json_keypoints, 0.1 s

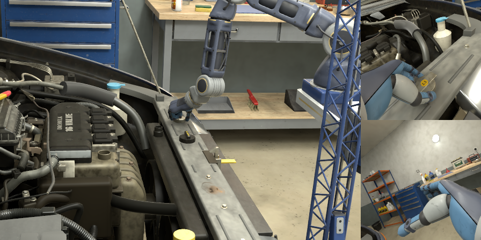R 620 -70 1018, 29 95 -9, 92 -26 29, 81, tips 13 -10 103, 18 89 104, 3 90 105, -11 90 102. L 448 584 762, 49 -15 -86, -30 -95 0, 23, tips 14 -14 104, 12 -64 105, 5 -37 55, -9 -34 49. Camera -1514 973 1439, 93 -19 -32, -18 -98 5
{"right": {"points": [585.4, -184.1, 1029.0, 574.1, -57.0, 1003.6, 666.9, -82.7, 1032.6], "thumb": [12.5, -10.3, 103.3], "index": [17.8, 89.0, 104.3], "middle": [3.3, 89.6, 105.3], "ring": [-10.6, 89.9, 102.2]}, "left": {"points": [389.1, 602.7, 865.2, 441.1, 563.5, 762.1, 454.0, 605.0, 762.0], "thumb": [13.9, -14.5, 104.3], "index": [12.3, -64.4, 105.1], "middle": [5.1, -36.7, 54.8], "ring": [-8.6, -33.9, 49.3]}}

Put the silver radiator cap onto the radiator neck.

{"right": {"points": [585.4, -184.3, 1028.9, 574.1, -57.2, 1003.5, 666.9, -82.9, 1032.6]}, "left": {"points": [384.0, 620.9, 881.4, 434.1, 582.6, 778.2, 446.0, 610.2, 778.1], "thumb": [12.9, -18.5, 104.3], "index": [13.3, -58.4, 105.1], "middle": [5.1, -37.7, 52.8], "ring": [-8.6, -34.7, 48.6]}}
